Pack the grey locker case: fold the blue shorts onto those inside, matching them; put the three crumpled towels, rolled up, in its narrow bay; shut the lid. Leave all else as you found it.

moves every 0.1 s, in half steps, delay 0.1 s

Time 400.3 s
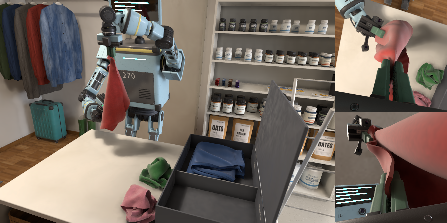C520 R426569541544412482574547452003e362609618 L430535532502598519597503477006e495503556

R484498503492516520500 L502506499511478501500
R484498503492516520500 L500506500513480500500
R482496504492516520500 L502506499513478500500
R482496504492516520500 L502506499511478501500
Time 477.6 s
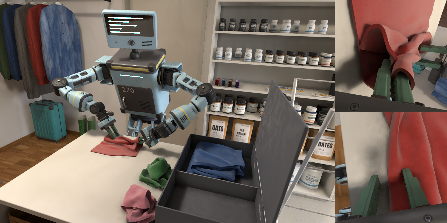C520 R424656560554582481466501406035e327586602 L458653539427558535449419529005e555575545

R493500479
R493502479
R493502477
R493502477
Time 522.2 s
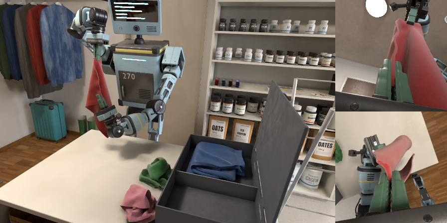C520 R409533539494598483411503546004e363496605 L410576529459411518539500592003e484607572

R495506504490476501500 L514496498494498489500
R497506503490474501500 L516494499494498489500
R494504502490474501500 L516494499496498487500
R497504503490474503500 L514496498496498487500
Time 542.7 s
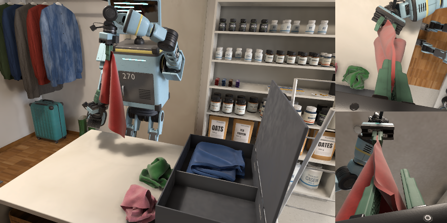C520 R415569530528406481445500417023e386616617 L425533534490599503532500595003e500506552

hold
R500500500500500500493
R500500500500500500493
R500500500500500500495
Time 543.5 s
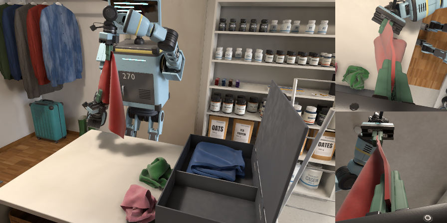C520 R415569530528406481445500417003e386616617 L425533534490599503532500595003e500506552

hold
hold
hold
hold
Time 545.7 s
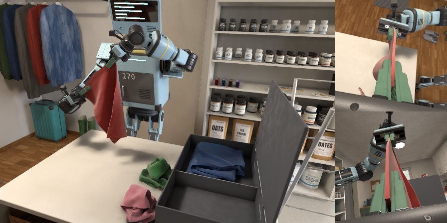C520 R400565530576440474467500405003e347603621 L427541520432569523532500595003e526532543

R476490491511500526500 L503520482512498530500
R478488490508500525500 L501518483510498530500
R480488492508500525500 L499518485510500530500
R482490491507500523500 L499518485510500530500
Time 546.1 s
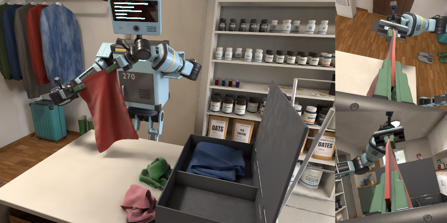C520 R395563528586458470467500405003e338593621 L427545517418550528532500595003e532544543

R485488492507500523500 L499518485509500529500
R485488492507500523500 L500518487509500527500
R485486492507500521500 L500518487509500527500
R487488494506498519500e479452492 L500518487508498525500
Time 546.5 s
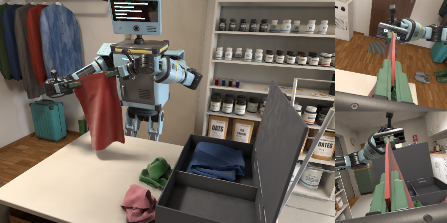C520 R392560526592476468467500406003e331583620 L426549514410529531532500595003e533556543

R487488494506500519500e481454494 L500518487508498525500
R487486494506500519500 L499518490507500523500
R488486496506500519500 L499516490507500523500
R490488495508500516500 L499516490507500521500
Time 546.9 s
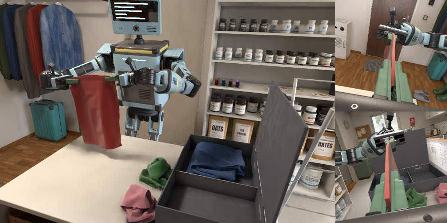C520 R390557524594491467467500405003e328574618 L426553512406511532532500595003e533566545

R492492496503500510500 L502510493504500513500
L503504497
R496500501500498500500
hold
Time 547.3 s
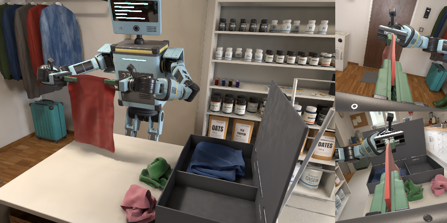C520 R389555523594500467467500406003e327569618 L425555511405500532532500595003e531572546

hold
hold
hold
hold
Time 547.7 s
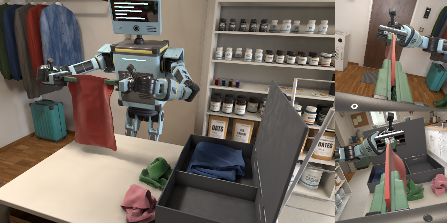C520 R389556523595500468468500405003e327569617 L425556511405500532532500595003e531572546

hold
R498500501 L502498499
R500500500 L500498500
hold
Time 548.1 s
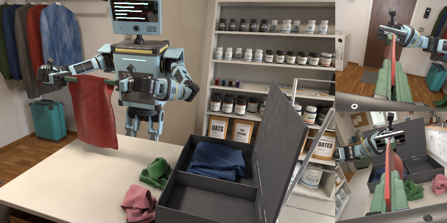C520 R389555523595500468468500405003e327569617 L425555511405500532532500595003e531572546

hold
R500502500 L502502499
R499520498501498497500e503532495 L501520497504500499500e497526497
R499544496503500497500e501568489 L499544496e495560491
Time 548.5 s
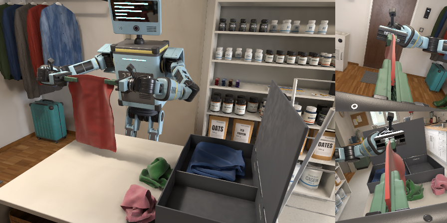C520 R389556523595500468468500405003e327569617 L425555511405500532532500595003e531572546

R498564494e497592490 L498564494504500499500e496584489
R497552499e497590490 L499554498e498582488
R499538504e497578490 L501540504e499572490
R502528506e497566490 L502528506e500562487
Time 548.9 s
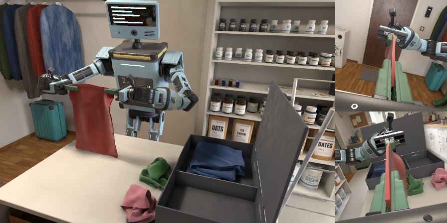C520 R389568522594500467467502406003e327586615 L425568510405500532532497595003e530588544

R501522504e498562488 L502520506499502503500e498556488
R499514504496498501500e500558487 L504514505497502503500e496554487
R499500504e500544487 L501502504496500501500e494542489
R501490504e501520491 L501490504e496516493
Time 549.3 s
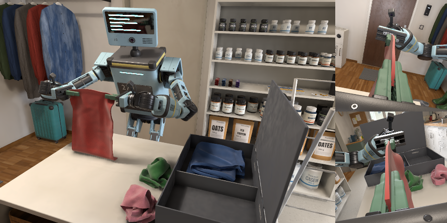C520 R389574523595500468468501405003e326600613 L425574511405500533533499595003e530601542

hold
L502498499
hold
hold
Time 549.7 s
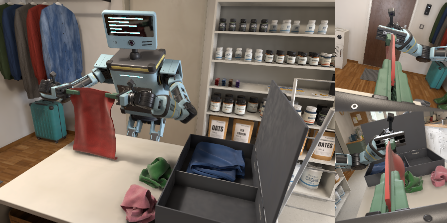C520 R389573523595500468468500405003e326602612 L425572511405500532532500595003e529603541

hold
hold
hold
hold
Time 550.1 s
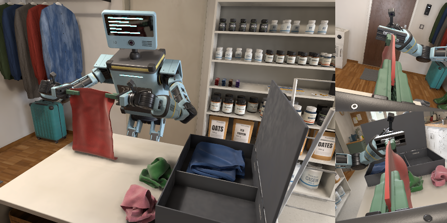C520 R389573523595500468468500405003e326603612 L425573511405500532532500595003e529603541

R499492498513500494500 L499492498513500496500
R499482496526500489500 L497484497527500491500
R498478494530500488500 L498480494533500491500
R498482492532500487500 L498482492533500491500
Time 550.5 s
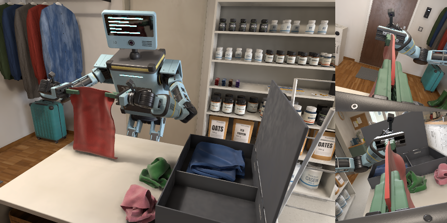C520 R389571523595499468468511406003e326601612 L425571511405500532532490594003e529601540

R498484492532500487500 L499482492532500489500
R496484493532500487500 L498484492532500489500
R496486493532500489500 L498488492533500491500
R498490492532500489500 L498490492533502491500
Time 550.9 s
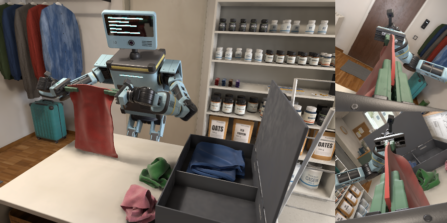C520 R388567521595498468471535411003e325598610 L424567509405499532530464588003e529598538

R498492492532500487500 L499492492533502491500
R496498493532500487500 L497496490532500489500
R495500491532500487500 L497500490532500489500
R495500491532500487500 L497500490533500491500
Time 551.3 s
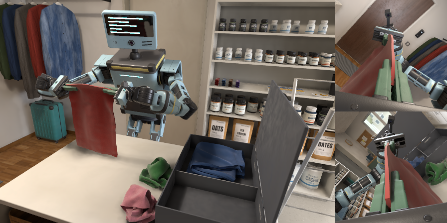C520 R388565519595498468475558422003e325595609 L424565507405498532527442577003e528595537

R497500490532500487500 L499500490533500491500
R496500489532500487500 L499500490533502491500
R496500489532500487500 L498502488532502489500
R494502489532500487500 L496502489532502489500
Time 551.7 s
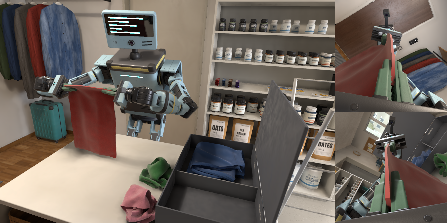C520 R387565517595497468482577438003e325593608 L423565505405497532523423560003e528593537

R494502489532500487500 L496500489533500491500
R496502489532498487500 L496502489533500491500
R496500489532498487500 L498500488533502491500
R494500489532500487500 L498500486533502491500
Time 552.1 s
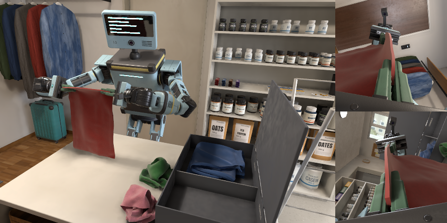C520 R386566515595496468490590458003e325591606 L422565503405496532517409539003e527591536

R494502489532500487500 L496502489532502489500
R494502489532500487500 L496502489532502489500
R496502489532498487500 L498502488533502491500
R496504489532498487500 L498502486533502491500
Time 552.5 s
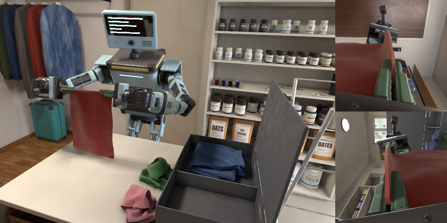C520 R385566512595495468499598481003e326590605 L421566500406495533510402515003e525589535

R494502489532498489500 L496502489533502491500
R494500489532498489500 L496502489532502489500
R496502489532500487500 L498502488532500489500
R497504490532500487500 L499500490533502491500
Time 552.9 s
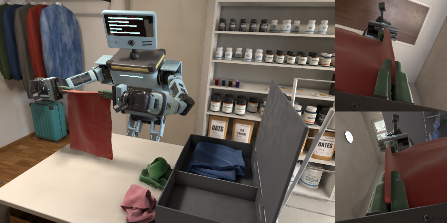C520 R384566510595494468508600506003e326588603 L420566498406494533503401490003e523588534

R495502491532498487500 L499502490533502491500
R495500491532498487500 L497502490532502489500
R497502490532498487500 L497502490532502489500
R496504493532498489500 L499502492533502491500
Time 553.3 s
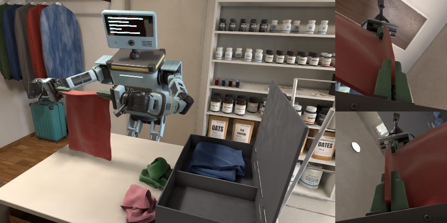C520 R384566508595493468517594529003e327586601 L420567495406494532495406466003e522586533

R496504493532498489500 L499502492533502491500
R496502493532498487500 L498504492530504490500
R498502492532498487500 L498504492530504490500
R498504492532498489500 L498504492532502489500
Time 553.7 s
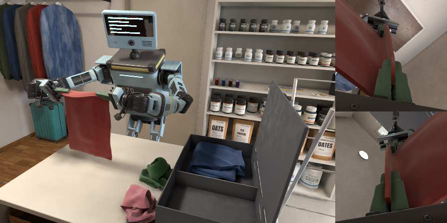C520 R383567506594492468524583551003e328585600 L419567494406493532487418445003e521584533

R498506494532498489500e499486498 L500502494533502491500
R498504494532498489500 L500502494533502491500
R496504493532498489500 L498506492532502489500
R496506493532498487500 L498506492532504489500
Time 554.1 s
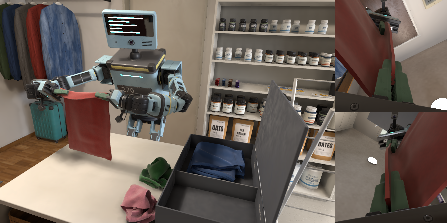C520 R383568504594492468529566570003e328582599 L419568492406492532481435427003e520583533

R498506492532498487500 L498504492532504489500
R498506494532498489500 L498506492532502489500
R498506494532496489500 L498506494533502491500
R498506494532496489500 L498506494533504491500
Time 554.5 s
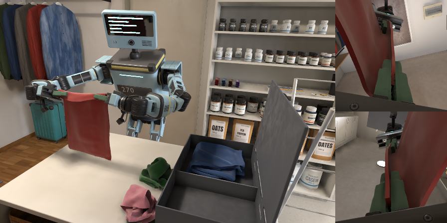C520 R382569503594491468533544584003e329582598 L418569491406492532475456414003e519582532

R498508492532498489500 L498508492532504489500
R498508494532498487500 L498508492532504489500
R498508494532498487500 L498508494532504489500
R498508494532498489500 L498508494532504489500
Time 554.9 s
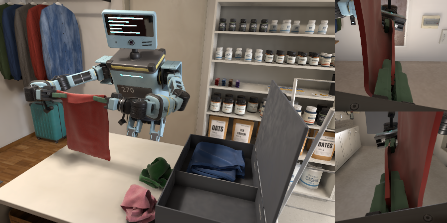C520 R382571502594491468533520592003e330581597 L417571489406491532470481407003e517581532

R498508494532496489500 L498508494532502489500
R498510494532496489500 L498508494532502489500
R498508494532498489500 L500508494533504491500
R499508496532498487500 L499510496533504491500
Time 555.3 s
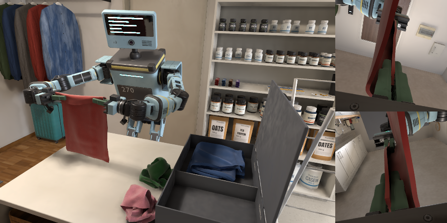C520 R381573500594491468531494595003e331580596 L417573488406491532467506406003e516580532

R497512497532498487500 L497512497532504489500
R498512494532496489500 L499510496532504489500
R499510496532496489500 L499510496530502490500
R501512496532498489500 L499512496530502490500
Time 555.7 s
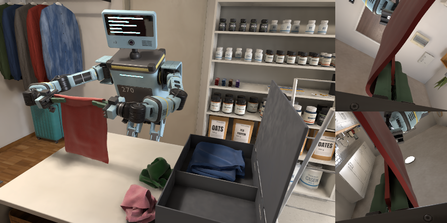C520 R381575499594491468528469591003e332580595 L417575487406491533466532411003e514580531

R499514496532498487500 L499512496532504489500
R499512498532496487500 L499512496533504491500
R499512498532496489500 L499514496533504491500
R499512498532496489500 L499514498532504489500
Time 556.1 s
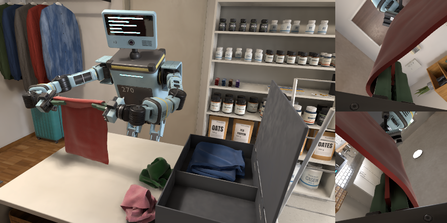C520 R381577499594490468522446581003e333580594 L416577486406490532468554423003e513580531

R499514498532498487500 L499512498532504489500
R499514498530498488500 L499514498533504491500
R500516500532496487500 L498516501533504491500
R500516500532496487500 L500516500532504489500
